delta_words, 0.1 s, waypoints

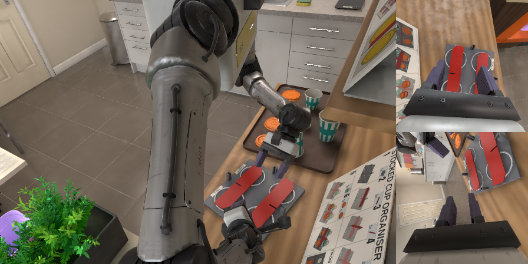R 40 676 445, 9 49 87, 36 80 -48, 28. L 141 695 602, -50 71 -50, -70 1 71, 65. Base. Camera 896, -7 65 75, 99 11 0

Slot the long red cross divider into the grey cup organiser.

R right 0 tipaway 0 L left 1 away 1 tipaway 0 B498490531
